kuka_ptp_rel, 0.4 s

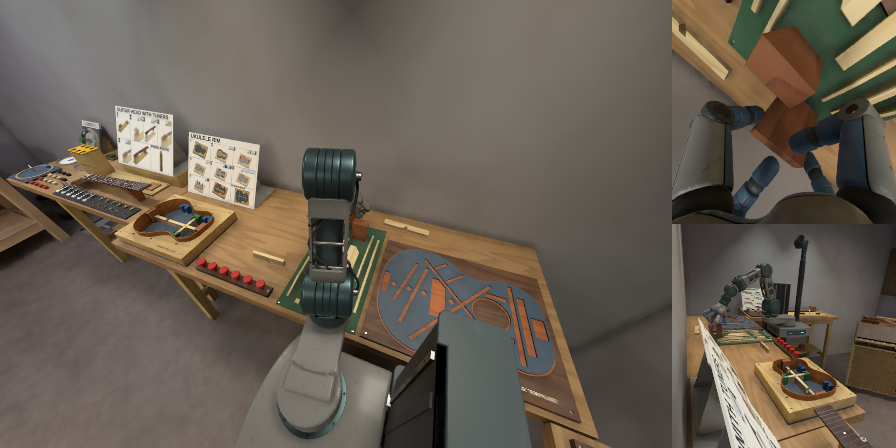R joints 83 -9 12 116 9 26 -79, 165 -614 102, 0 -47 -88, 100 -1 0, 76, tips 0 -47 157, 21 0 125, 0 48 157, -21 0 124. Torso joints 577. Base. Head -69 43. Camera -31 85 694, 26 -68 -68, -94 -35 0

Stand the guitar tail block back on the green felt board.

PTP_REL {A1 -0.21, A2 -0.06, A3 0.61, A4 1.10, A5 0.43, A6 -2.25, A7 0.17}
GRIP(61.2)
